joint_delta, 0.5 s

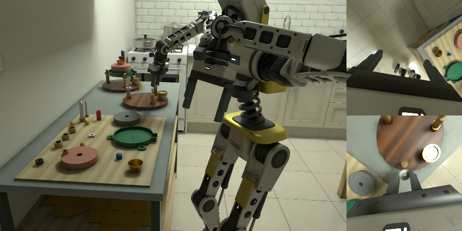R joints 56 130 -81 128 -100 58 73, 186 -540 149, 10 -24 -96, -92 -40 0, 26. L joints 130 67 -107 123 97 -91 -114, 396 280 311, 30 6 -95, 21 -98 0, 110. Torso joints 445. Base. Camera 776 880 575, -41 -83 -37, -90 44 2

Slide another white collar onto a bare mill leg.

R494466482447496478482474 B500500500
